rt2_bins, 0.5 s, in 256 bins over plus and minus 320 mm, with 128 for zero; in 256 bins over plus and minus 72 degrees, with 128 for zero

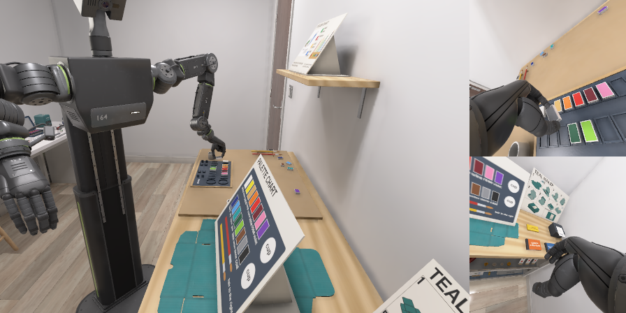R 462 -340 278, 0 0 -100, 100 2 0, 47, tips 13 9 104, 18 69 105, 3 69 105, -11 69 102, -23 71 92. L 123 490 80, -1 1 -100, -48 -88 0, 16, tips 13 -18 105, 12 -56 105, 5 -38 53, -8 -34 48, -18 -34 43. Base. Camera 985 -431 563, -59 72 -36, 77 64 3

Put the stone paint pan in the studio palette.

0 128 128 128 128 128 128 108 128 128 128 128 128 128 128 128 128 128 128 128 128 128 128 139 105 116 128 129 104 254 128 128 128 128 128 128 128 128 128 128 127 127 128 128 128 128 128 128
